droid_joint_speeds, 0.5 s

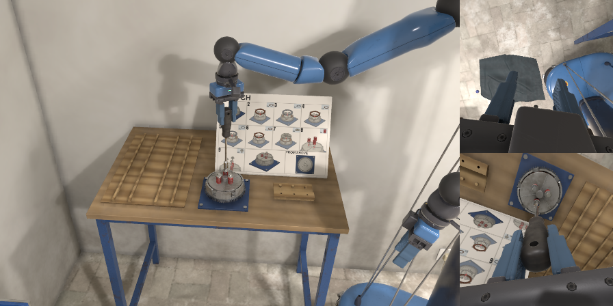R joints 1 55 52 0 -107 63, 712 -222 296, 0 0 -100, 90 44 0, 31. L joints 0 -37 138 0 -80 -29, 286 215 144, 34 0 -94, -45 -88 -17, 50. Torso joints 830. Base. Camera 748 906 920, -3 -83 -56, -100 4 1

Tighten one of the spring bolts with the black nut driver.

[0.01, -0.02, 0.04, -0.01, -0.02, -2.08, 0.77, 0.00, 0.00, 0.00, 0.00, 0.00, 0.00, 0.47, 0.000, 0.000, 0.000, 0.000]
